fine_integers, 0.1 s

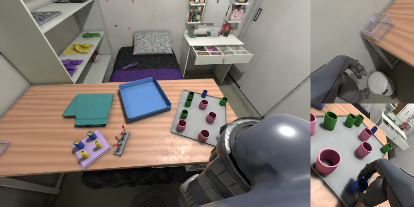R 202 -501 50, 0 1 -100, 87 -50 0, 26, tips 15 26 124, 24 67 125, 6 67 125, -10 40 64, -22 39 58. L 342 494 166, 0 0 -100, -61 -80 0, 29, tips 14 -25 124, 24 -69 125, 6 -69 125, -10 -40 66, -21 -39 60. Base. Head -26 49. Camera 102 -34 664, 59 -29 -75, -44 -90 0
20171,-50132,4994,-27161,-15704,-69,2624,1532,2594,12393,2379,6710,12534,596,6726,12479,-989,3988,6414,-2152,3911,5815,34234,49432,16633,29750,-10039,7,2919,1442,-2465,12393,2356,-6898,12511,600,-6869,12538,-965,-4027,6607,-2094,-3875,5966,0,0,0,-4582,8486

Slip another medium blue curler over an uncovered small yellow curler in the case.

20132,-50156,5075,-27162,-15703,-70,1145,1532,3294,12193,2278,6310,12434,596,6426,12379,-989,4088,6314,-2152,3911,5715,34242,49438,16629,29747,-10038,9,2912,1443,-2479,12392,2359,-6902,12509,603,-6879,12543,-971,-4032,6581,-2069,-3865,5964,-1,7,-1,-4576,8486
